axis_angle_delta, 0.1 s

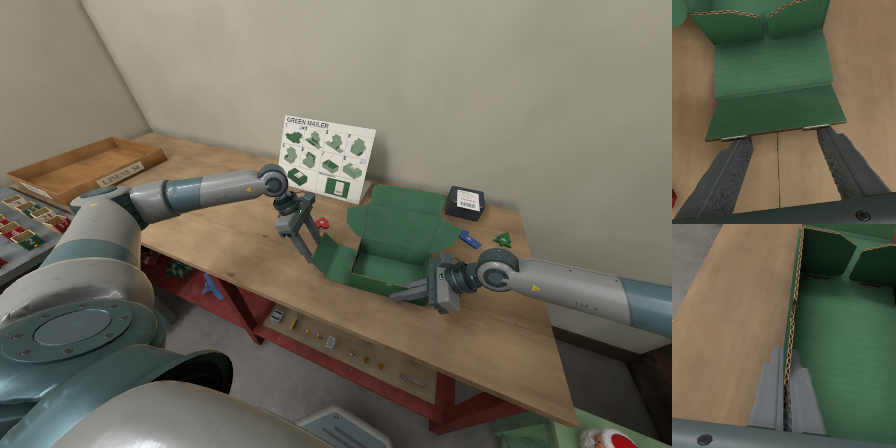R 489 31 20, -10 65 -76, 99 16 1, 3. L 510 301 48, 6 -37 -93, -99 -16 0, 66. Base. Head 26 43. Camera 126 38 594, 65 32 -68, 44 -90 0

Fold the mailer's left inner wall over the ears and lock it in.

right position: -0.1 0.1 -1.2; rotation: 0.57 0.77 0.30 0.7; gripper: 0.0
left position: 0.6 -2.6 -0.2; rotation: -0.98 -0.20 0.00 4.3
base: 0.0 0.0 0.0
